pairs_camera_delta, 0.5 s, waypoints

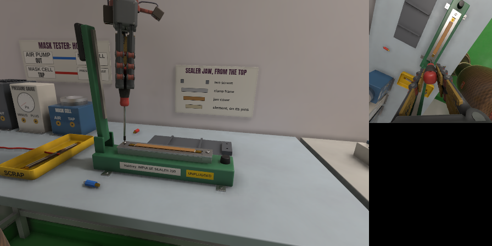R -157 -114 521, -9 95 30, 33 32 -89, 31. Base. Camera 296, 3 -96 -29

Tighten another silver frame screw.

position x=+1 y=+7 z=+3 rotation rx=-2.7 ry=+28.3 rz=+9.1 grip=-31 | base forward=+0 left=+0 turn_left=+0.0
